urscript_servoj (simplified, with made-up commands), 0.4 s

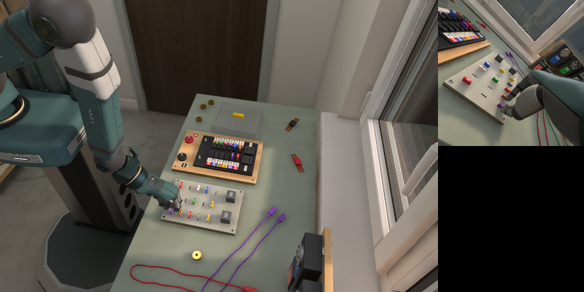R joints -86 54 135 -51 0, 72 411 746, 1 9 -100, 7 99 9, 4, tips 15 33 124, 15 61 125, 6 43 75. Torso joints 645. Base. Camera 523 655 1533, -66 -15 -73, -21 98 -1
servoj([-1.5047, 0.9372, 2.3570, -0.8883, -0.0004])
rq_move(243)
set_thumb([0.015, 0.033, 0.124])
set_index([0.015, 0.061, 0.125])
set_middle([0.006, 0.043, 0.075])
set_torso([0.645])
set_base([0.000, 0.000, 0.0000])

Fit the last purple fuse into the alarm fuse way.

servoj([-1.5070, 0.9912, 2.3289, -0.9149, 0.0011])
rq_move(242)
set_thumb([0.016, 0.033, 0.124])
set_base([0.000, 0.000, -0.0003])
